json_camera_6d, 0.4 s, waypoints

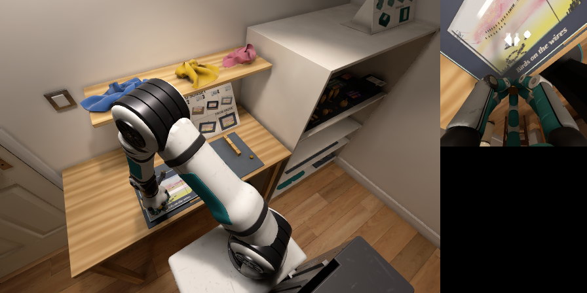R -268 271 856, 0 64 77, 40 70 -59, 15, tips 0 -15 146, 14 -5 145, 9 12 146, -10 13 146, -16 -5 146. Base. Head -32 50. Camera 910, 0 -64 -77
{"arm": {"position": [-0.268, 0.271, 0.856], "rotation": [0.918, -0.307, 0.252, 0.397, 0.702, -0.592], "gripper": 0.015, "thumb": [0.000, -0.015, 0.146], "index": [0.014, -0.005, 0.145], "middle": [0.009, 0.012, 0.146], "ring": [-0.010, 0.013, 0.146], "little": [-0.016, -0.005, 0.146]}, "base": [0.000, 0.000, 0.000], "head": [-0.559, 0.874]}

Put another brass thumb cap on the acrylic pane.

{"arm": {"position": [-0.313, 0.290, 0.838], "rotation": [0.662, -0.572, 0.484, 0.749, 0.506, -0.427], "gripper": 0.001, "thumb": [0.000, -0.006, 0.141], "index": [0.004, -0.002, 0.140], "middle": [0.001, 0.004, 0.140], "ring": [-0.004, 0.002, 0.139], "little": [-0.005, -0.001, 0.140]}, "base": [0.000, 0.000, 0.000], "head": [-0.557, 0.875]}
